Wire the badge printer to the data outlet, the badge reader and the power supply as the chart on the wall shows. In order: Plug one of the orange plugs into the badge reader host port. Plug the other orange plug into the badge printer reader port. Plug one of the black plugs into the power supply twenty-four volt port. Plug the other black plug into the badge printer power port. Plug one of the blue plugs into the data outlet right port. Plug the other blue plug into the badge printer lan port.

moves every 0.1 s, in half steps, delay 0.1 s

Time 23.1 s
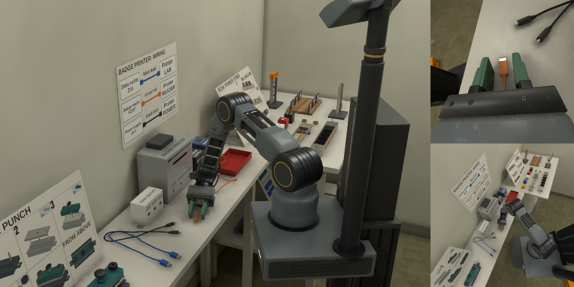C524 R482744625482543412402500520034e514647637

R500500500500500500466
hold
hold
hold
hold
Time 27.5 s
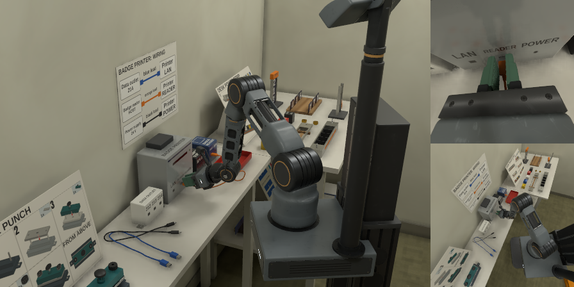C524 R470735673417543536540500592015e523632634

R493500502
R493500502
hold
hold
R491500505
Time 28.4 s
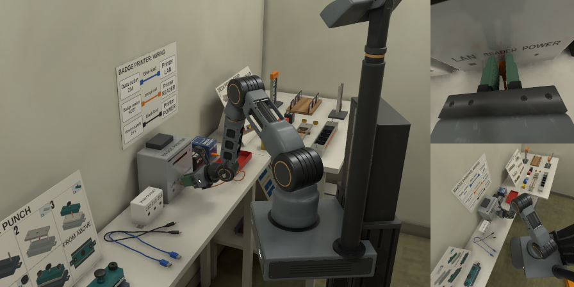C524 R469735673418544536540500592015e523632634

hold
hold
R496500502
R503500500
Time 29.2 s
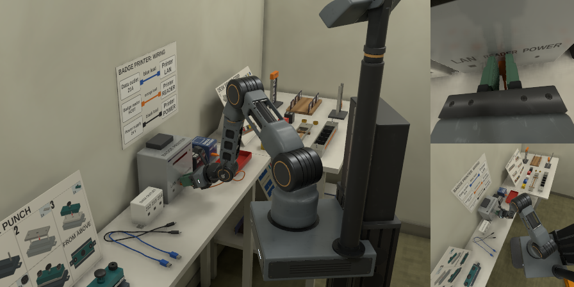C524 R468735673417543536540500592015e522633634

R501498498500500500519
hold
hold
hold
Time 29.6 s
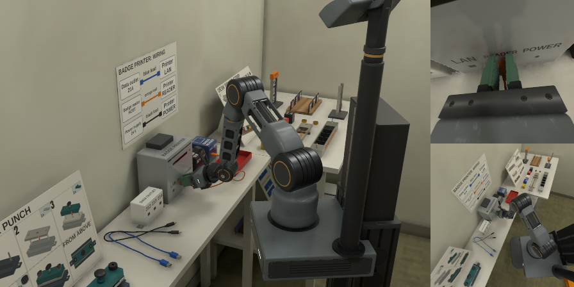C524 R468735673417543536540500592016e522632634

hold
hold
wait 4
R503492500
R505482497
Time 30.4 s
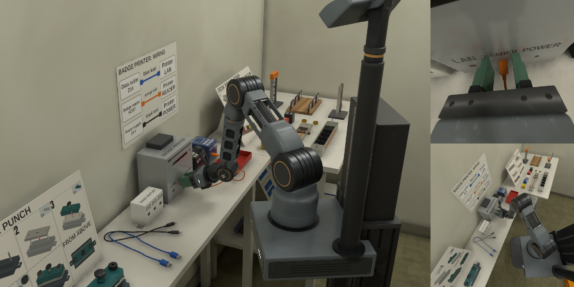C524 R468735673417543536540500592034e523632634

R509468486501496498500
R511462473505488497500
R511458458511476496500
R510464444514464496500
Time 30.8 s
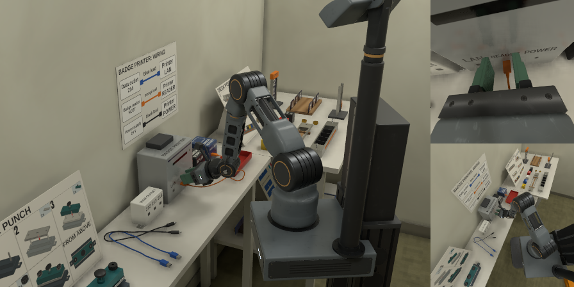C524 R470729670416543534537498593034e525627631

R508474429515450494500
R507484421518440494500
R508492424515434494500
R508496429512430494500
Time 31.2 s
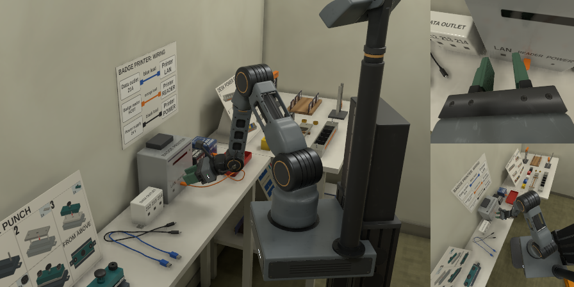C524 R472723656411544510504486599034e529620628

R508498437511430496500
R508498439511430496500
R505500443511428496500
R504500444511428496500
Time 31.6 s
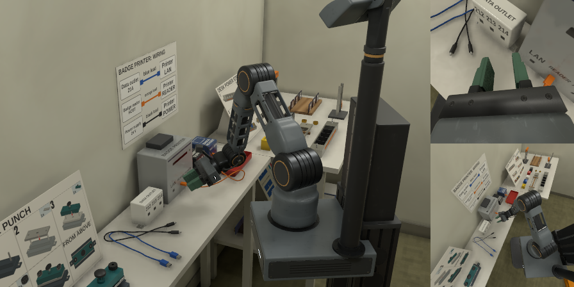C524 R473722643417548471456478587034e530620628

R501502444511430496500
R502502447511432496500
R503502448514432496500
R506500451515432494500
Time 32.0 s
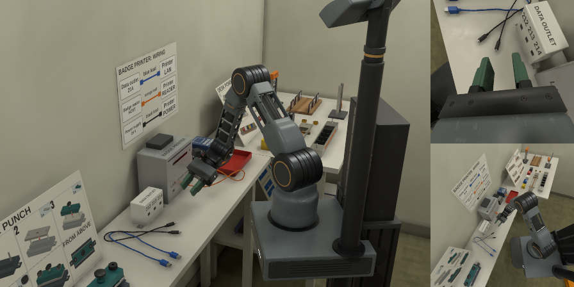C524 R474722631443554439419474553034e525621627

R508500452518432494500
R509502454519432495500
R512504456521434496500
R513504459522436495500
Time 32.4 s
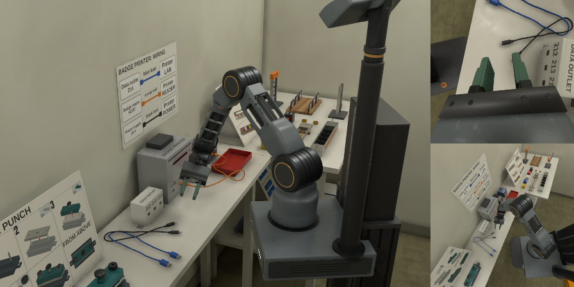C524 R476723621479565427404474504034e519621621

R512504463521434496500
R509504466520434498500
R505504468517434495500
R501504470513434493500
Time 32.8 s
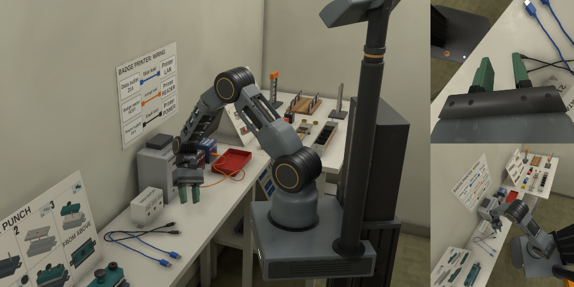C524 R478724613515576437413479455034e512620612

R493504474509432489500
R489504478504432485500
R484506482504436480500
R480508484502438476500
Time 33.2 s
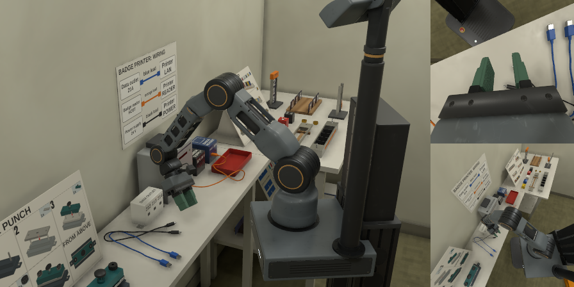C524 R477724608547577458444489418034e504623604

R476510488503438471500
R475510493505438468500
R474512497506440467500
R473518499505442468500
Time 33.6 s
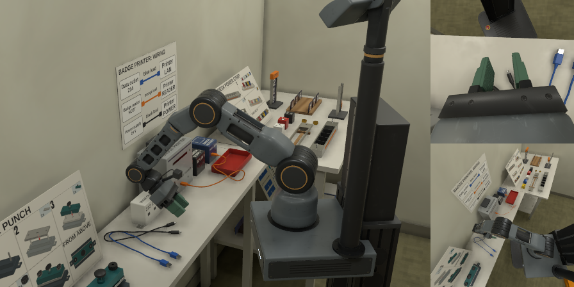C524 R472726605575565488485498401034e493634595

R475526503504448470500
R479534504503454474500
R486540504502466481500
R492542504502480488500
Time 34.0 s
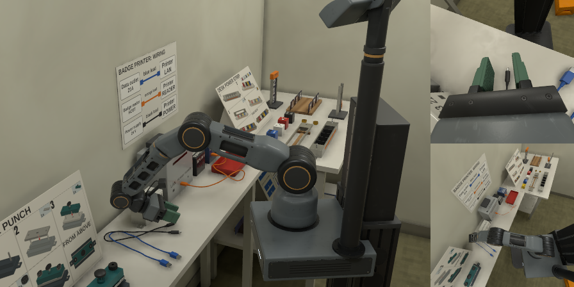C524 R466731606586547521524500403034e484649587

R497536503502490494500
R499526502
R500514500
hold
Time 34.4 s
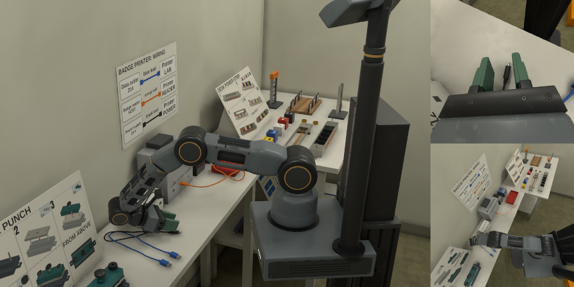C524 R465738606586542530533500406034e482658585

hold
hold
R500502500
R500506500
R498510499499498502500
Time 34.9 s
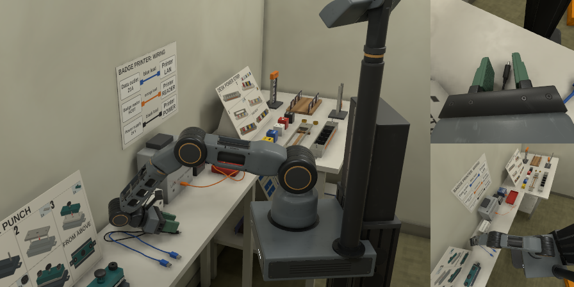C524 R465739606586542530533500406034e482658585

R498512499
R498510499
R500510500
R500510500
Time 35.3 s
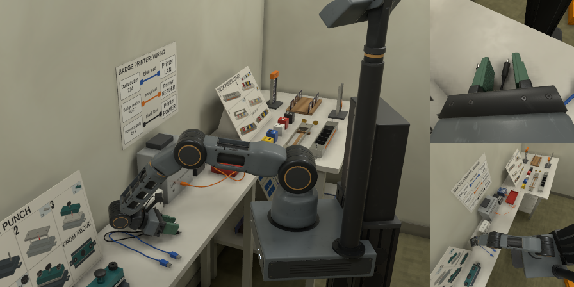C524 R465742606585543530534500406034e481660584

R500510500
R500510500
R500508500
R500508500
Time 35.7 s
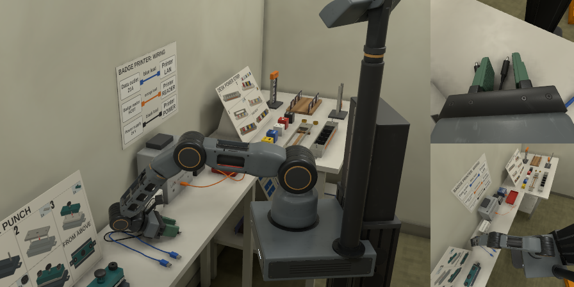C524 R465744606585543530534500406034e481662584

R500500500
hold
hold
hold
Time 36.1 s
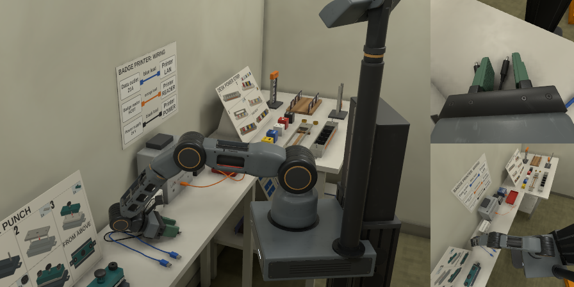C524 R465744606585543530534500406034e481662584

hold
hold
R504500501
R507500503
R510500503
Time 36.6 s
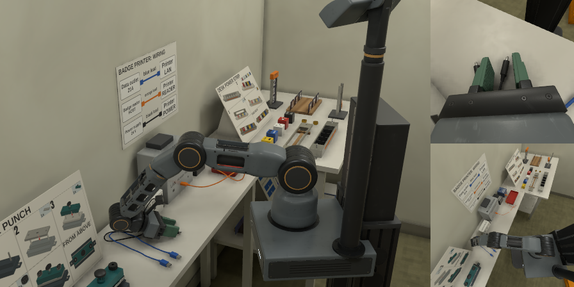C524 R465744606585543530534500406034e481661584

R510500503
R507500503
hold
hold
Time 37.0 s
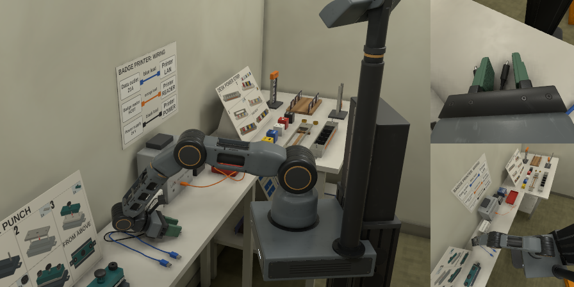C524 R467744607585543531534500406034e481660585

hold
R500500500500500500466
hold
hold
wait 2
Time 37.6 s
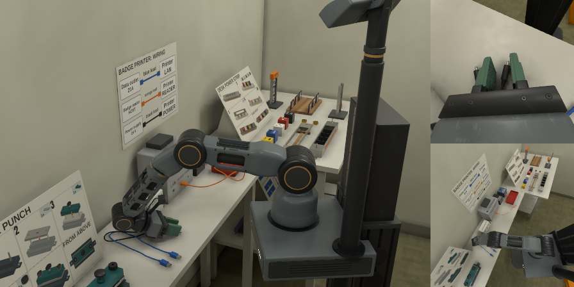C524 R467744607585543530534500406022e481660585

hold
hold
hold
hold
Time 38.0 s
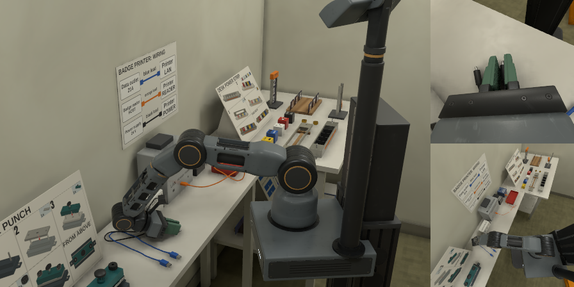C524 R467744607585543530534500406011e481660585

hold
R500494500
R500484500
R501472498502504501500
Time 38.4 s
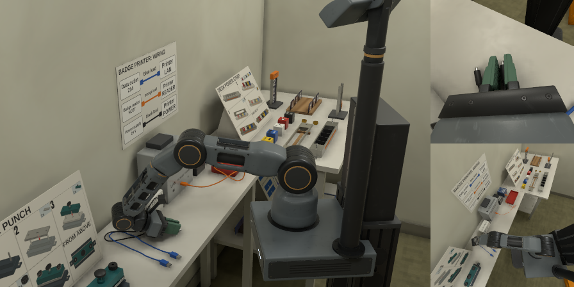C524 R467743607585543530534500406011e482660585

R507460498502508501500
R513448497502516501500
R515436497500526500500
R519422495500538503500
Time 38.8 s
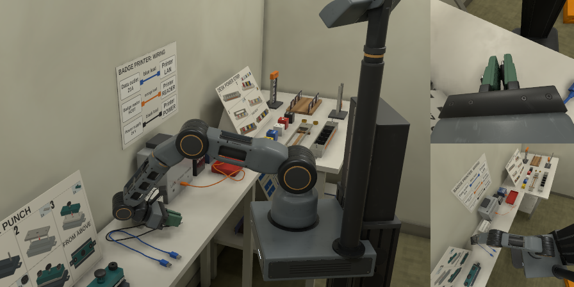C524 R469734606587543524526501403011e483652586

R523414493499548504500
R526406493501560506500
R525404492501568506500
R521404494501574508500
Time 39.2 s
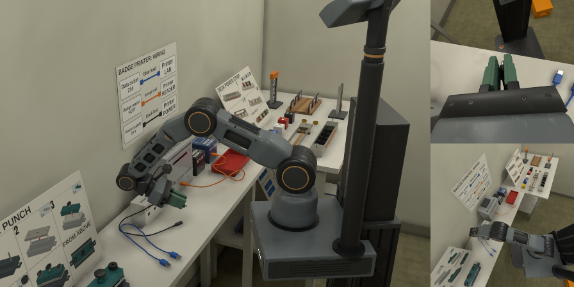C524 R474715605588547491489502401011e490638592

R516402493501576508500
R511402496504578508500
R506400499505578507500
R501398506505578507500
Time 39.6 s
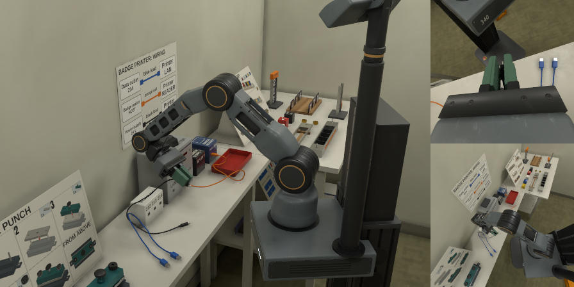C524 R477695603567553448438501421011e504621600

R495396509503578505500
R491396514505578504500
R491398521506576502500
R489404532503576503500
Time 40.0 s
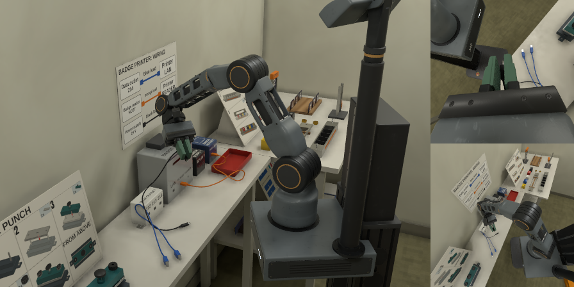C524 R476673606527558423405500467011e522607601

R488410544502576501500
R489420561499576502500
R492432573497576503500
R495448589495576503500
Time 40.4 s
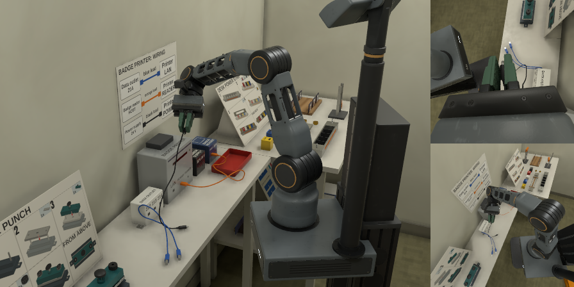C524 R474655616481558421403499522011e537600598

R499460602492576507500
R504472616491574508500
R507480624490572510500
R508488620490566510500
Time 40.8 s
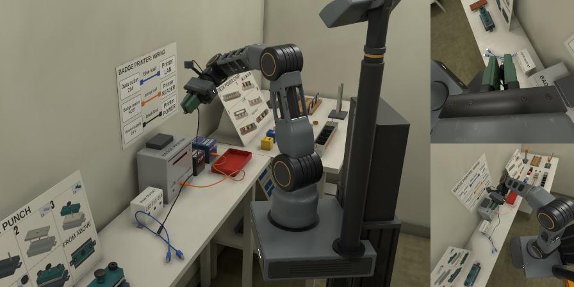C524 R475647639440552440429498570011e545598598

R512494610492560509500
R511496591495548509500
R511496573497538507500
R508498553499528504500
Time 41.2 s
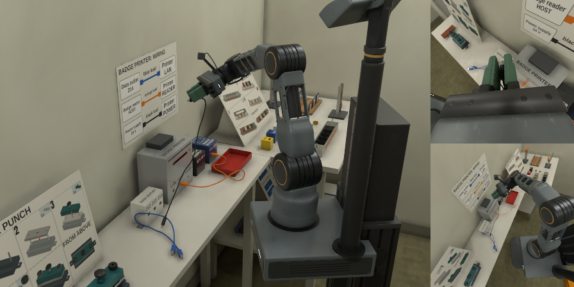C524 R477645660417544466462500592011e548599602

R505500535499518502500
R502500517499508502500
hold
hold
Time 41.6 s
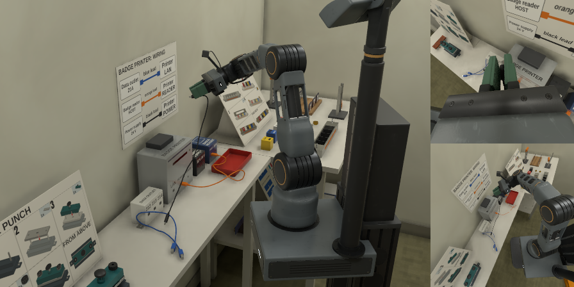C524 R478645667413542475473500596011e549599603

hold
hold
hold
hold
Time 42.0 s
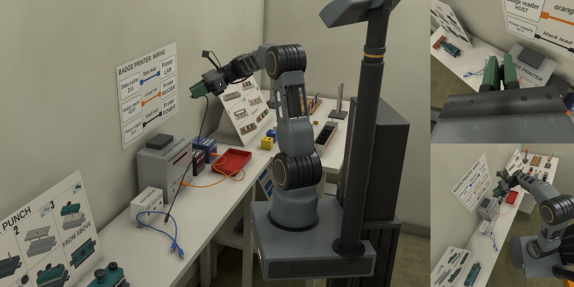C524 R478645667413542475472500596011e549599603

hold
hold
hold
R501498508500504500500
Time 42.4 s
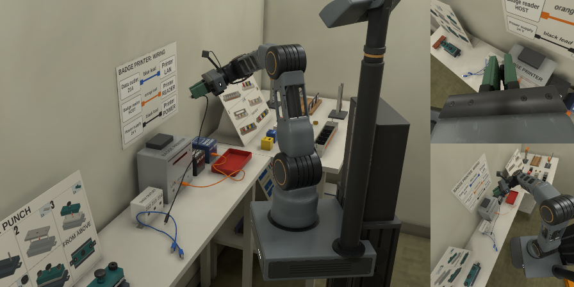C524 R478645667413542475472500596011e549599603

R502496520500508500500
R505498535500512500500
R509504549501518498500
R514516563501522498500
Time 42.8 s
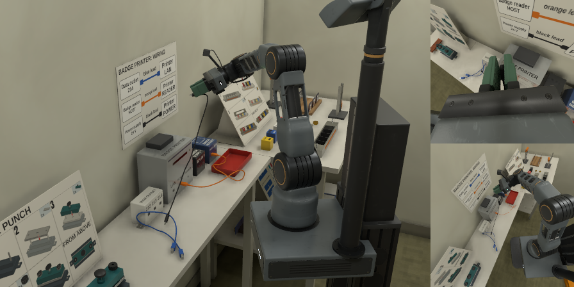C524 R479644672411542481479500598011e549599604

R519528569500524500500
R525542574500524500500
R529554572500524500500
R530558571500524500500
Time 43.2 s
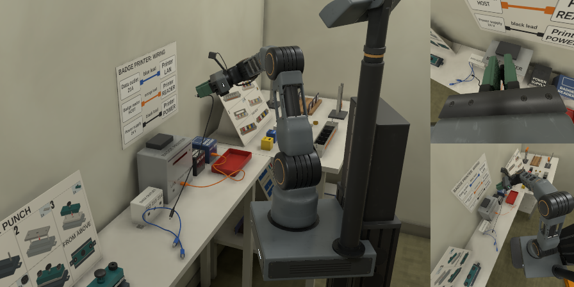C524 R484651686410542496495500600011e549602610

R528558567500524500500
R526550560501522498500
R522542549501518498500
R515530535500512500500
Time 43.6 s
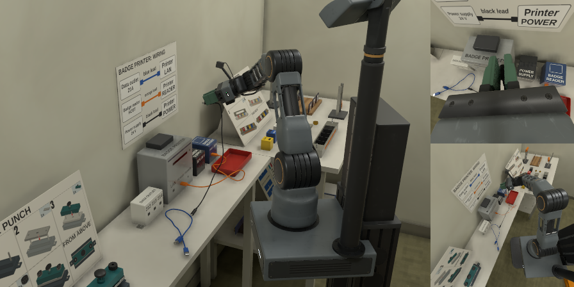C524 R490663700410543510511500599011e550606618

R510520523500508500500
R504510511
hold
hold
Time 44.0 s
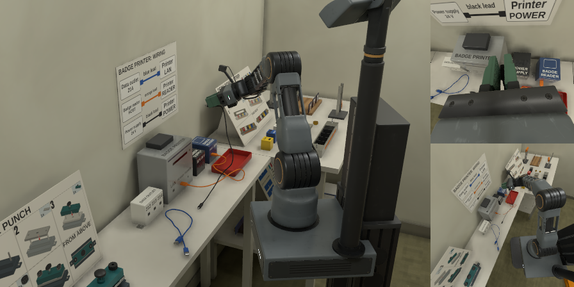C524 R492667704411543515516500599011e550609622

hold
hold
hold
hold
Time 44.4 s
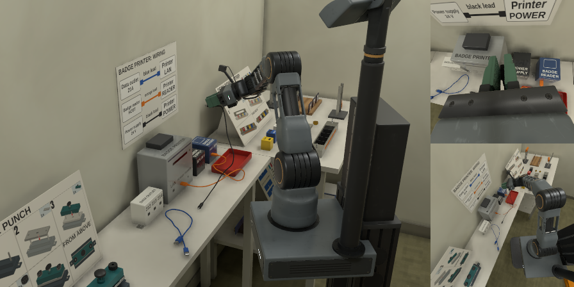C524 R492666704411543515516500599011e550608622

hold
R496510505500502500500
R491526511500504500500
R482546522500508500500
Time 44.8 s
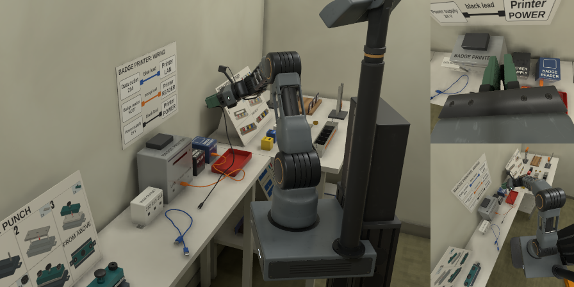C524 R491668704411543515517500599011e550609622

R475566531500512500500
R469584539500514503500
R465596544502516501500
R462600544500516500500
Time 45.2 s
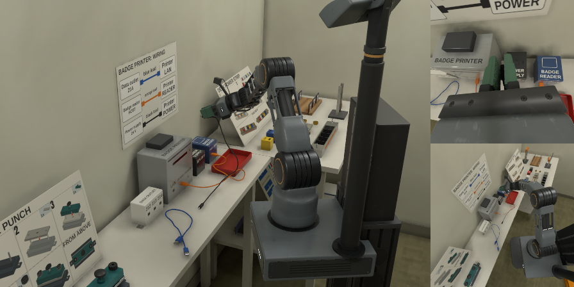C524 R485683711412542522525500597011e546615629

R463600542500516500500
R463596537500514500500
R465590531500510500500
R467580522500506500500
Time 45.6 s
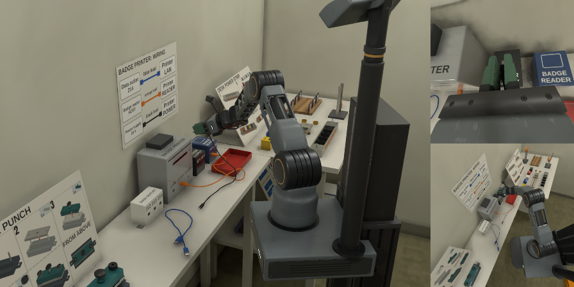C524 R477703720415542531534500594011e540629639

R471570517
R476558511
R482546506
R492530504
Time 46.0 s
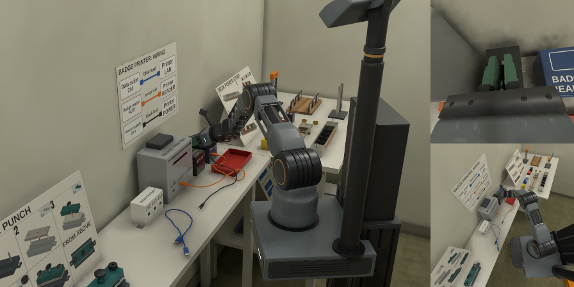C524 R472717723415542532536500593011e535641645

R496516502
R499508502
hold
hold
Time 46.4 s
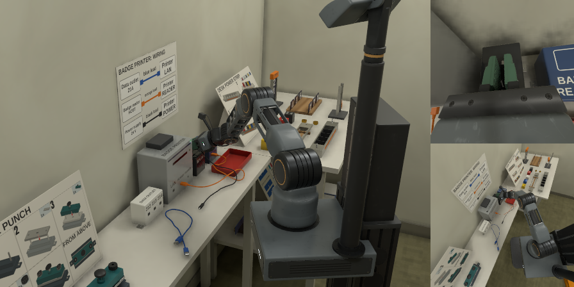C524 R471721724415542532536500593011e534645646

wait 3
R501502498
R501504498
R500506500
R500508500
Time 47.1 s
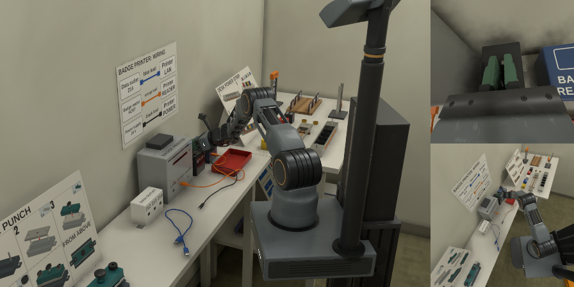C524 R471721724415542533536500593011e534645646

R500508500
R500506500500502500500
R500506500
R500506500
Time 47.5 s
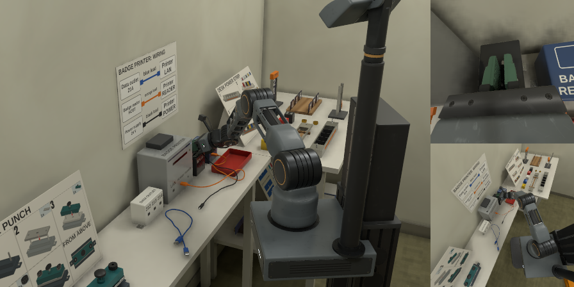C524 R471722724415542533537500593011e534646647

R500500500
hold
hold
hold
hold
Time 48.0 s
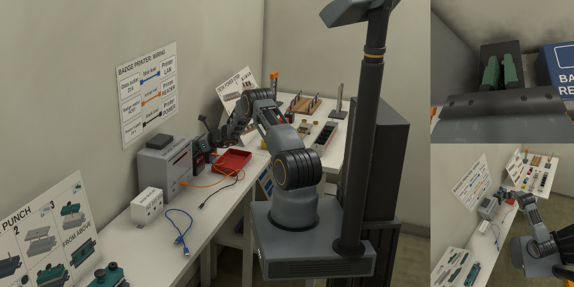C524 R471722724416542533537500593011e534646647

hold
R500500500500500500513
hold
hold
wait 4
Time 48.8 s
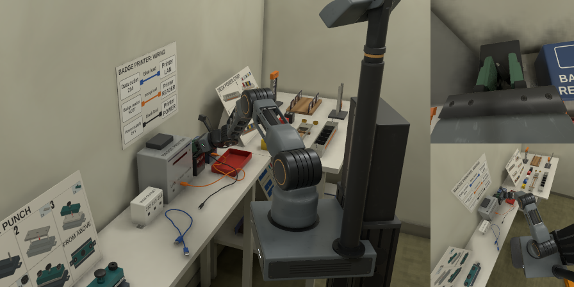C524 R471722724416542533537500593024e534646647

hold
hold
R501500498
R505500497
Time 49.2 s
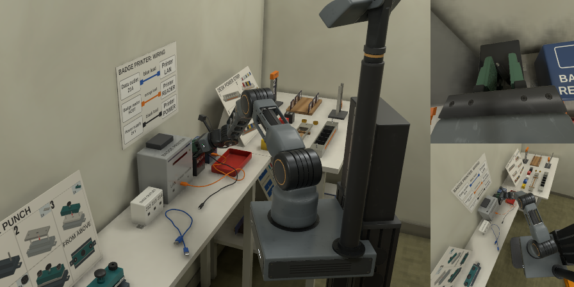C524 R471722724416542533537500593024e534646647

R509500495
R511500496
R510500498
hold
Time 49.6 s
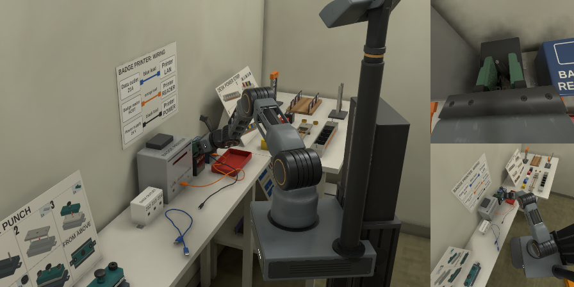C524 R473722723415542533537500593024e535645647

hold
hold
R498500499501500498476
hold
hold
